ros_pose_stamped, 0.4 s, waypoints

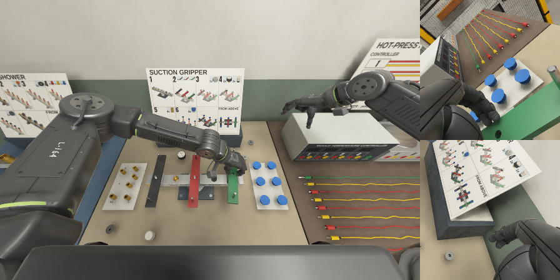R 513 -324 282, 0 0 -100, 77 64 0, 81, tips 13 -11 103, 20 89 104, 5 90 105, -9 34 56, -18 33 50. L 361 -95 140, -2 -1 -100, -4 100 -1, 22, tips 9 -21 104, 20 -54 105, 6 -57 105, -8 -36 47, -18 -35 43. Base. Head 0 52. Camera 129 -2 649, 61 0 -79, 0 -100 0
right_pose: {position: {x: 0.5131, y: -0.3242, z: 0.2816}, orientation: {x: -0.424, y: -0.906, z: -0.002, w: 0.001}}
right_gripper: {position: 0.0806}
right_thumb: {thumb_x: 0.0126, thumb_y: -0.0106, thumb_z: 0.1032}
right_index: {index_x: 0.0199, index_y: 0.0889, index_z: 0.1043}
right_middle: {middle_x: 0.0053, middle_y: 0.0896, middle_z: 0.1053}
right_ring: {ring_x: -0.0086, ring_y: 0.0339, ring_z: 0.0556}
right_little: {little_x: -0.0182, little_y: 0.0327, little_z: 0.0503}
left_pose: {position: {x: 0.3606, y: -0.0949, z: 0.1399}, orientation: {x: 0.017, y: -1.000, z: 0.005, w: 0.011}}
left_gripper: {position: 0.0217}
left_thumb: {thumb_x: 0.0094, thumb_y: -0.0213, thumb_z: 0.1035}
left_index: {index_x: 0.0196, index_y: -0.0537, index_z: 0.1045}
left_middle: {middle_x: 0.0062, middle_y: -0.0575, middle_z: 0.1050}
left_ring: {ring_x: -0.0082, ring_y: -0.0357, ring_z: 0.0474}
left_little: {little_x: -0.0182, little_y: -0.0347, little_z: 0.0432}
base: {forward: 0.0000, left: 0.0000, turn_left: 0.000}
head: {pan: -0.002, tilt: 0.909}

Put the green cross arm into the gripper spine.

right_pose: {position: {x: 0.5129, y: -0.3244, z: 0.2817}, orientation: {x: -0.424, y: -0.906, z: -0.001, w: 0.002}}
right_thumb: {thumb_x: 0.0125, thumb_y: -0.0103, thumb_z: 0.1033}
right_ring: {ring_x: -0.0086, ring_y: 0.0341, ring_z: 0.0556}
right_little: {little_x: -0.0177, little_y: 0.0326, little_z: 0.0509}
left_pose: {position: {x: 0.3547, y: -0.0981, z: 0.1356}, orientation: {x: 0.064, y: -0.998, z: 0.020, w: 0.000}}
left_gripper: {position: 0.0069}
left_thumb: {thumb_x: 0.0152, thumb_y: -0.0459, thumb_z: 0.0939}
left_index: {index_x: 0.0181, index_y: -0.0437, index_z: 0.1014}
left_middle: {middle_x: 0.0052, middle_y: -0.0459, middle_z: 0.1005}
left_ring: {ring_x: -0.0083, ring_y: -0.0351, ring_z: 0.0471}
left_little: {little_x: -0.0177, little_y: -0.0339, little_z: 0.0439}
base: {forward: 0.0001, left: 0.0000, turn_left: 0.000}
head: {pan: 0.001, tilt: 0.907}
